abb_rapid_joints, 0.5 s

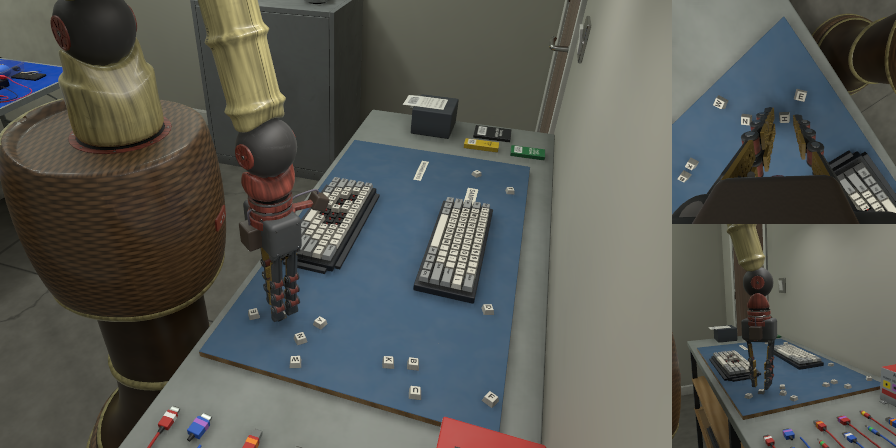R joints 35 12 46 106 0 15 105, 367 -236 53, 0 0 -100, -64 76 0, 28. Torso joints 328. Base. Camera 532 -876 657, -9 82 -57, 99 11 0
MoveAbsJ [35.1,12.2,46.2,106.3,-0.1,15.3,104.8], vmax, fine, tool0;
g_MoveTo 28.0;
Set_torso [328.2];
Set_base [0.0,0.0,0.0];

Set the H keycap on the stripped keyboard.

MoveAbsJ [34.8,12.2,46.1,106.3,-0.2,15.4,105.2], vmax, fine, tool0;
